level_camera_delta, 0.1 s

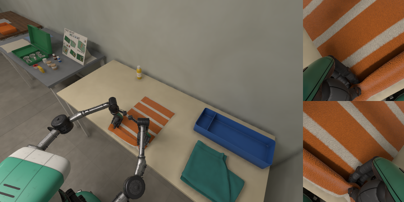R -77 933 461, -36 76 -53, 43 64 63, 0, tips 14 45 121, 23 58 126, 4 58 125, -12 51 122, -27 53 109. L -256 933 592, -37 77 -52, -44 -64 -63, 0, tips 17 -41 124, 21 -57 127, 2 -51 124, -12 -48 122, -28 -50 109. Base. Camera 1761, 1 74 68, 100 -1 0

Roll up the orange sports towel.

R500499500501500500500t502506498i497492497m500496499r500505500l499505500 L500500500500500500500t500487495i499511495m502500499r499494500l499495500
